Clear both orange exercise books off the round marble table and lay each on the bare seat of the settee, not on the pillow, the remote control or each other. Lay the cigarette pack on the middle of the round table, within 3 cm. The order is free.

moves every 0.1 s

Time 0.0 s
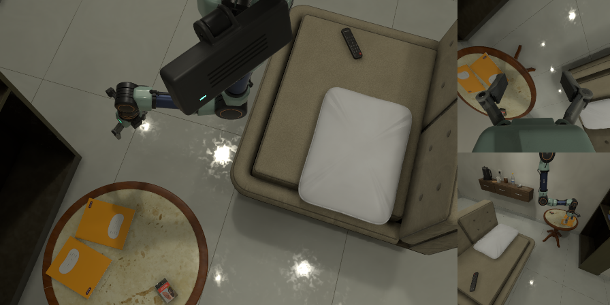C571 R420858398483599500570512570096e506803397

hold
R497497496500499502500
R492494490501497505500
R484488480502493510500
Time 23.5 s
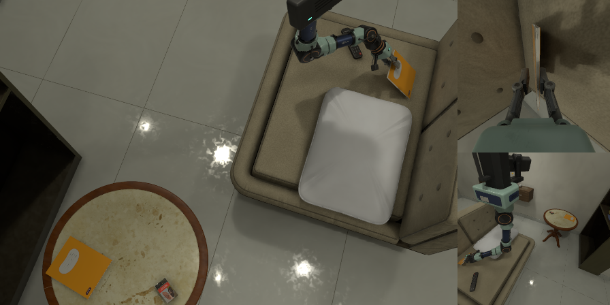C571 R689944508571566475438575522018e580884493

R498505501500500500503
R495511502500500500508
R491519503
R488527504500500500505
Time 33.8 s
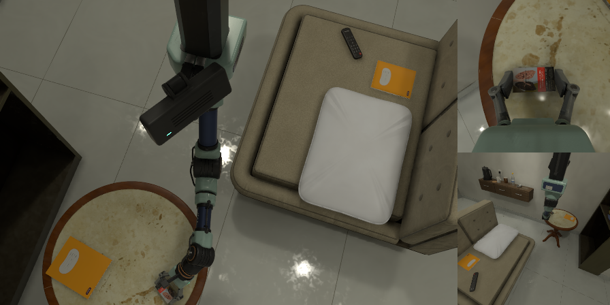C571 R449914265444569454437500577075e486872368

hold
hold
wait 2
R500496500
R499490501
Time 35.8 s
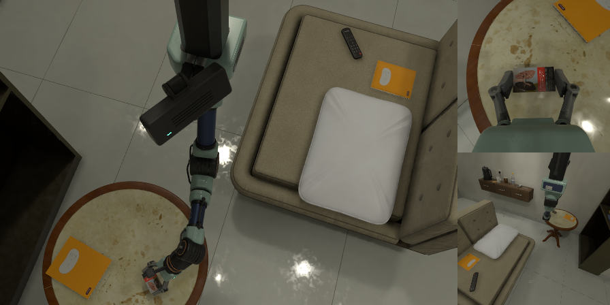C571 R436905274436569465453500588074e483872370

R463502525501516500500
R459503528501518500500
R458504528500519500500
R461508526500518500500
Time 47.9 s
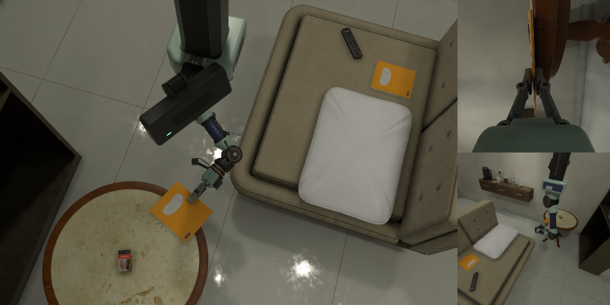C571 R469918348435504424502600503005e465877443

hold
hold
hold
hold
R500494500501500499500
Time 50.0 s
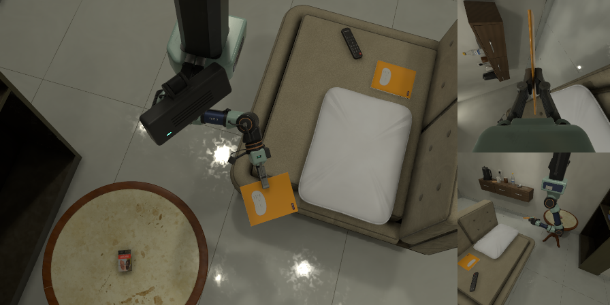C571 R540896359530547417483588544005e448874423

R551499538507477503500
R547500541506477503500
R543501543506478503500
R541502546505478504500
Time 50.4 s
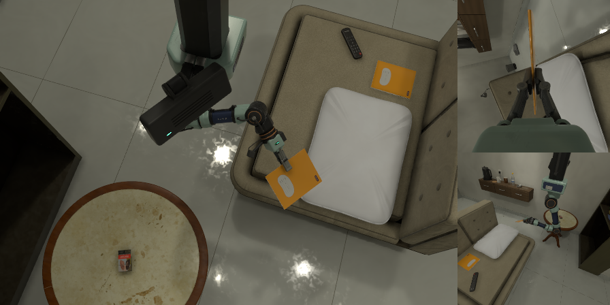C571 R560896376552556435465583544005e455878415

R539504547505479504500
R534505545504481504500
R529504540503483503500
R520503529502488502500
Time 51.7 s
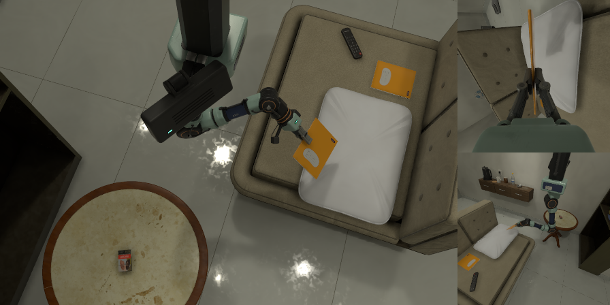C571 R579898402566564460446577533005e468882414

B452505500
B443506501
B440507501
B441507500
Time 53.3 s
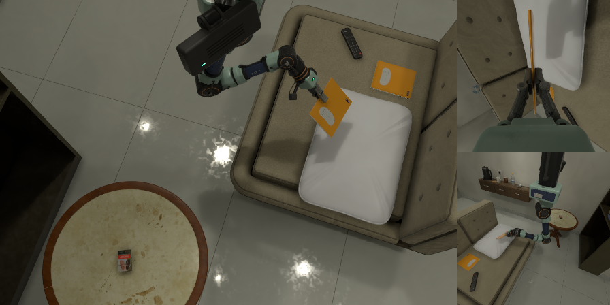C571 R596898444566564460446577533005e485882455

R510503519501493501500
R518507533501489501500
R523512544501485501500
R524515552501482501500
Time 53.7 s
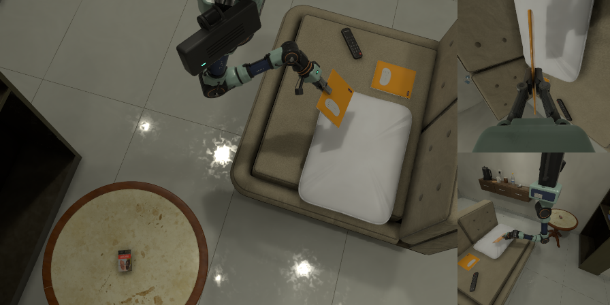C571 R603901457570565470440576526005e491883454

R523518554501482501500
R520520553501483501500
R517523554500483500500
R514525554500483500500
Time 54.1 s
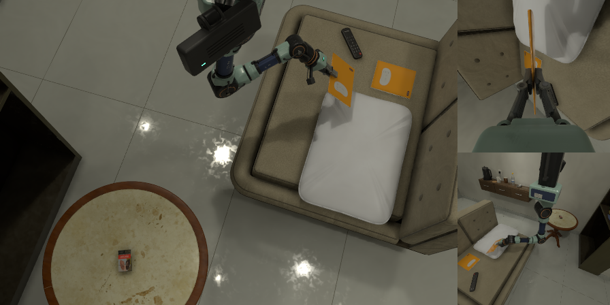C571 R612909479574566488435575510005e500884455

R512526554501483500500
R509527554501484500500
R507527552501485500500
R504528552501485500500
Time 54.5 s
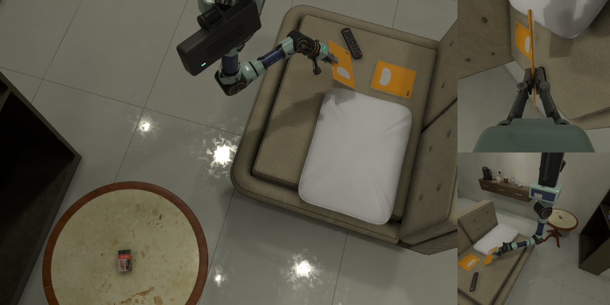C571 R616921502575566504434575496005e507885459

R502529553501485500500
R499530552500485500500
R497531549500486500500
R497534535501490501500
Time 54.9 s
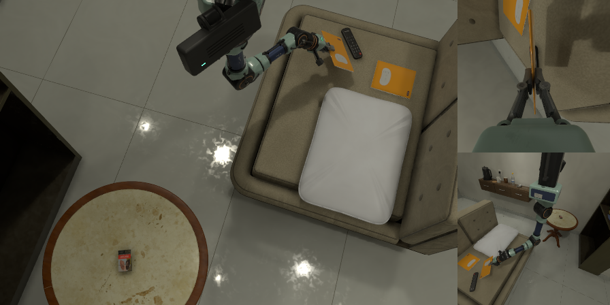C571 R616934524573565519437576482005e515884465

R498536519501494501500
R499531507
R499522502
R499513500
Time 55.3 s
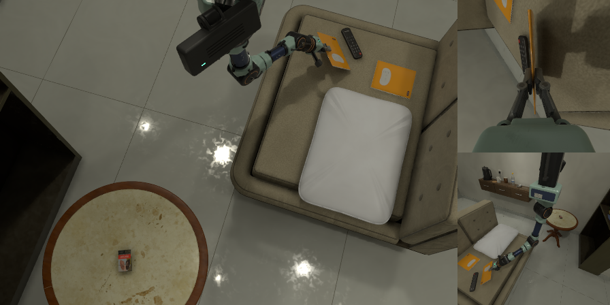C571 R616946529572566524438575480005e519884468

R499508500500500500513
hold
hold
hold
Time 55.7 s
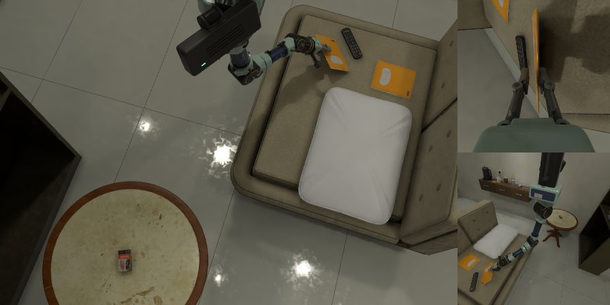C571 R616948529572566524438575480018e519883469

hold
hold
R498505499500500500503
R495512498500500500511
R490520496
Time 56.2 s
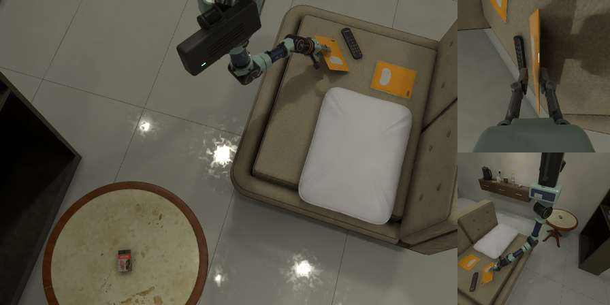C571 R615951528572566524438575480026e519883469

R486526495500500500508
R483527494
R480522494
R476513492
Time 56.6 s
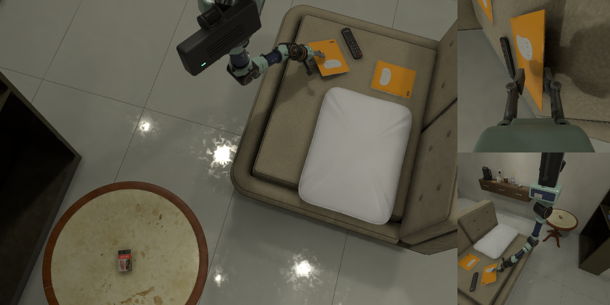C571 R608961526572566524438576480034e518884468

R473502491
R473486491
R476472492500500500519
R479464493
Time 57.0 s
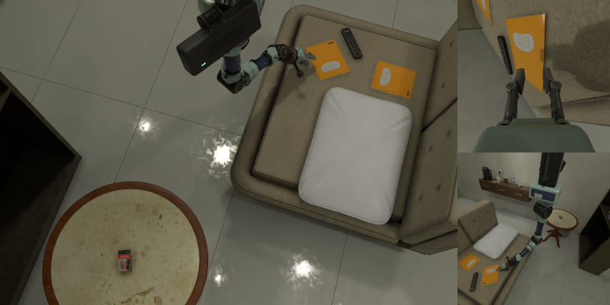C571 R597956522572566524437575480036e507885459

R481463493500500500538
R483464494
R485467495500500500533
R487470496
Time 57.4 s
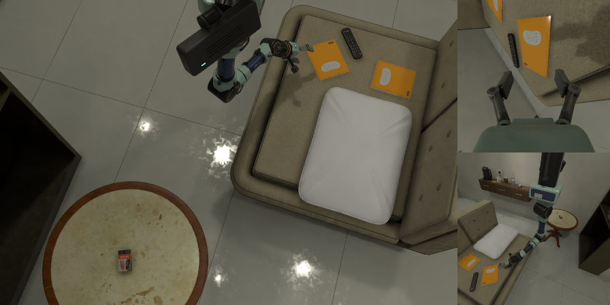C571 R589941520571566524437575480084e499884449

R489475497500500500512
R492482498
R496488499
R499494500
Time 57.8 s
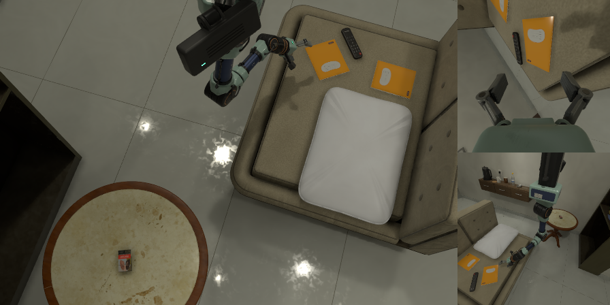C571 R585933518571566524437575479096e497883445

R500498500
hold
hold
hold
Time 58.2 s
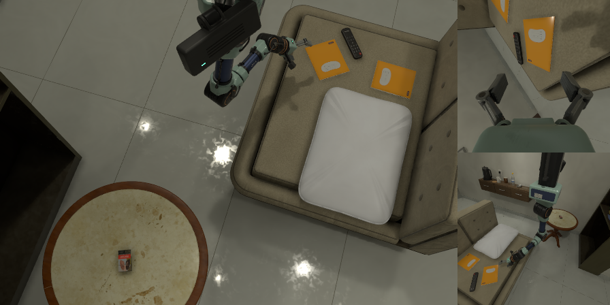C571 R585932518571566524437575479096e497883445

hold
hold
hold
hold
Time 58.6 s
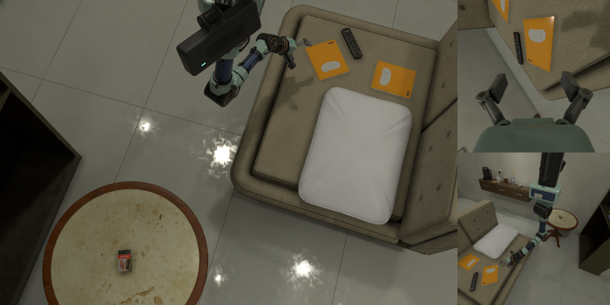C571 R585932518571566524437575480096e497883445

done
